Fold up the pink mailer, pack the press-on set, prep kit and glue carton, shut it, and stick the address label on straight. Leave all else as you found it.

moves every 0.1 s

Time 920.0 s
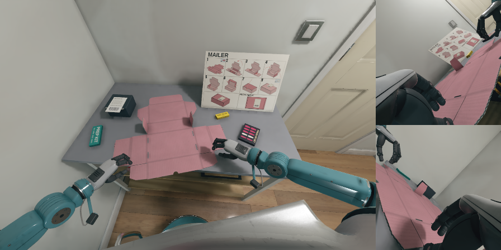C552 R533637321456584533433445550025t516527624i521566626m504567625e622580254 L438637302528584547458555428025t516473625i521434626m504433626e382583204

L500501500
hold
R499501500
R496506499 L502505501500501500500
R493512497499500500500 L506512502
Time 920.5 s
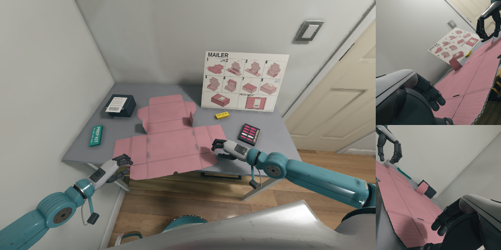C552 R533639321457584533433446550025t516527624i521566626m504567625e622581254 L438639302528584547457555428025t516473625i521434626m504433626e381583205

R490511496 L508512502500501500500
R490505497 L510506502
R493498498t500499500 L507498501
R495493499 L504491500
R495486499499500500500 L504485501498500501500
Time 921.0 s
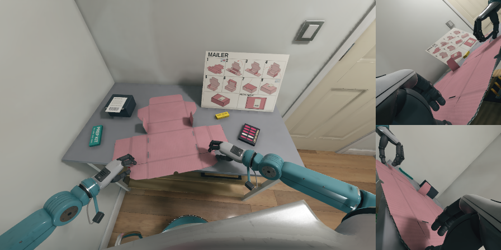C552 R529639320457585532432447551028t512524624i521566626m504567625e618586250 L441639303528584546456554428028t512476625i521434626m504433626e384586205

R494480499498500499500t504503500e490514480 L506480502497500502500t504496499
R489477499497500496500t505505500e481522479 L511477503495500502500t505495499
R485476498495500494500t506506500e475526485 L515475504493500503500e518519498
R478477498494501493500t507507500 L521477506492500504500t506494499
R473480497494501493500t508508499 L526480507492500504500t507494499
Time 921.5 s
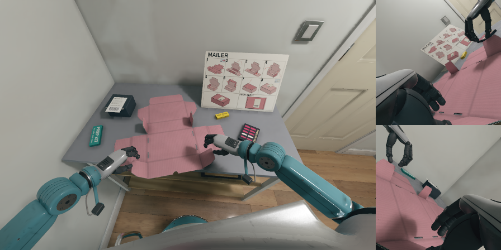C552 R522627319466590526428457554028t511523625i521566626m504567625e609597243 L448627305522590537452543423025t513474624i521434626m504433626e390593205

R485487499t509508499 L513487504
R508496502499500501500t509508499 L491495498500499500500t506497500
R525510504502500504500 L475508494503500498500
R531524503503500504500t498499500 L470523492504500497500t499501501
R523531503503500504500t496496500 L476531495505500497500t496503501
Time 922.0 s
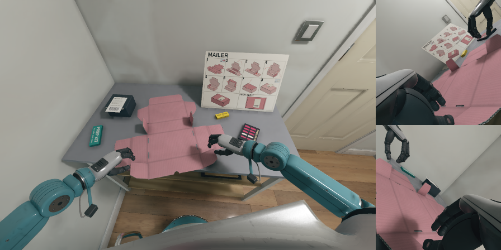C552 R528629320465590526428456554020t520531624i521566626m504567625e612593244 L442629303523590537453544423022t519470624i521434626m504433626e387589204

R511529502503500504500t496496500 L489529498504500498500
R499519500 L502518500503500499500
R491507498501500501500 L509507501t499501500
R487494497 L513495502
R486484497 L514485503
